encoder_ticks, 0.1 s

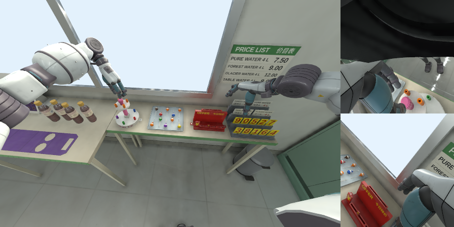R joints 61 95 -51 127 -117 44 -143, 569 -438 264, 10 2 -99, 98 15 10, 119, tips 21 -14 152, 30 130 154, 6 130 154. L joints 100 33 -78 60 116 -104 -105, 778 221 250, 0 0 -100, 71 71 -1, 39, tips 21 -28 153, 30 -87 155, 6 -88 155. Torso joints 509. Base. Camera 174 -12 678, 67 -10 -74, -15 -99 0
2746,3131,1468,3496,719,2546,426,119,21,-14,152,30,130,154,6,130,154,3186,2429,1160,2730,3368,870,859,39,21,-28,153,30,-87,155,6,-88,155,509,0,0,2048

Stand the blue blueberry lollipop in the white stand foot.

2746,3131,1468,3496,719,2546,426,119,21,-14,152,30,130,154,6,130,155,3186,2429,1160,2730,3368,870,859,39,22,-28,153,30,-88,155,6,-87,154,509,0,0,2048
